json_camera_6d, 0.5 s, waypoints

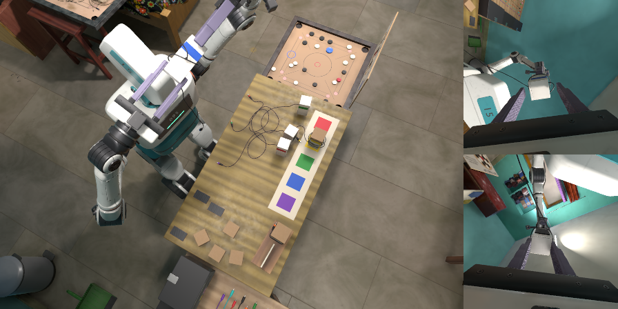R -142 -196 759, 62 -78 4, -73 -59 -34, 48. L -84 -272 760, -62 78 -3, 29 19 -94, 83. Base. Camera 1416, -7 -32 -95
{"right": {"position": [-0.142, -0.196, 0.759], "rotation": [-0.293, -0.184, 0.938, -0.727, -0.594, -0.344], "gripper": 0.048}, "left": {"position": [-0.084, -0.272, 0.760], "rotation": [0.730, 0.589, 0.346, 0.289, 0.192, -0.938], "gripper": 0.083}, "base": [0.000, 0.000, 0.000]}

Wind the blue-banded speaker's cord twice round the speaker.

{"right": {"position": [-0.143, -0.201, 0.740], "rotation": [-0.386, -0.081, 0.919, -0.665, -0.666, -0.338], "gripper": 0.038}, "left": {"position": [-0.084, -0.272, 0.760], "rotation": [0.666, 0.668, 0.333, 0.382, 0.078, -0.921], "gripper": 0.128}, "base": [0.000, 0.000, 0.000]}
